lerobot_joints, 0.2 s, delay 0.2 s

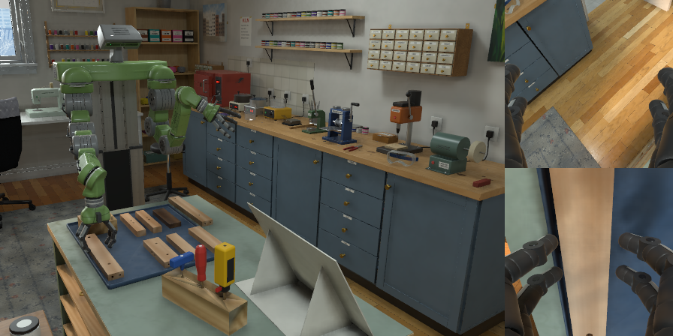R joints 11 50 23 19 144 111 43, 676 -313 36, 0 0 -100, 1 100 0, 57, tips 19 -37 147, 18 36 147, -18 36 147, -18 -37 146. L joints 1 -29 85 97 87 131 -132, 452 379 356, 48 70 -53, 71 -66 -24, 126, tips 18 74 147, 18 -74 147, -18 -74 147, -18 74 147. Torso joints 675. Base. Camera 2185 -688 747, -80 54 -28, 56 83 2
{"right_j1.pos": 10.9, "right_j2.pos": 49.6, "right_j3.pos": 22.6, "right_j4.pos": 19.1, "right_j5.pos": 143.6, "right_j6.pos": 111.2, "right_j7.pos": 43.4, "right_grip.pos": 45, "right_thumb_x.pos": 18.6, "right_thumb_y.pos": -36.7, "right_thumb_z.pos": 146.7, "right_index_x.pos": 18.4, "right_index_y.pos": 36.4, "right_index_z.pos": 146.6, "right_middle_x.pos": -18.4, "right_middle_y.pos": 36.2, "right_middle_z.pos": 146.5, "right_ring_x.pos": -18.4, "right_ring_y.pos": -36.6, "right_ring_z.pos": 146.4, "left_j1.pos": 1.2, "left_j2.pos": -28.8, "left_j3.pos": 84.5, "left_j4.pos": 97.5, "left_j5.pos": 86.5, "left_j6.pos": 131.4, "left_j7.pos": -131.8, "left_grip.pos": 100, "left_thumb_x.pos": 18.4, "left_thumb_y.pos": 74.0, "left_thumb_z.pos": 146.6, "left_index_x.pos": 18.4, "left_index_y.pos": -74.0, "left_index_z.pos": 146.6, "left_middle_x.pos": -18.4, "left_middle_y.pos": -74.0, "left_middle_z.pos": 146.6, "left_ring_x.pos": -18.4, "left_ring_y.pos": 74.1, "left_ring_z.pos": 146.5, "t1.pos": 675.2, "forward.pos": 0.0, "left.pos": 0.0, "turn_left.pos": 0.0}

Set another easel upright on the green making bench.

{"right_j1.pos": 10.9, "right_j2.pos": 49.5, "right_j3.pos": 21.4, "right_j4.pos": 19.5, "right_j5.pos": 144.3, "right_j6.pos": 109.9, "right_j7.pos": 44.0, "right_grip.pos": 45, "right_thumb_x.pos": 18.6, "right_thumb_y.pos": -35.3, "right_thumb_z.pos": 146.7, "right_index_x.pos": 18.4, "right_index_y.pos": 35.1, "right_index_z.pos": 146.6, "right_middle_x.pos": -18.4, "right_middle_y.pos": 34.9, "right_middle_z.pos": 146.5, "right_ring_x.pos": -18.4, "right_ring_y.pos": -35.6, "right_ring_z.pos": 146.4, "left_j1.pos": 1.1, "left_j2.pos": -28.7, "left_j3.pos": 84.5, "left_j4.pos": 97.4, "left_j5.pos": 86.5, "left_j6.pos": 131.4, "left_j7.pos": -131.8, "left_grip.pos": 100, "left_thumb_x.pos": 18.4, "left_thumb_y.pos": 74.0, "left_thumb_z.pos": 146.6, "left_index_x.pos": 18.4, "left_index_y.pos": -74.1, "left_index_z.pos": 146.5, "left_middle_x.pos": -18.4, "left_middle_y.pos": -74.1, "left_middle_z.pos": 146.5, "left_ring_x.pos": -18.4, "left_ring_y.pos": 74.1, "left_ring_z.pos": 146.5, "t1.pos": 675.2, "forward.pos": 0.1, "left.pos": 0.0, "turn_left.pos": 0.0}
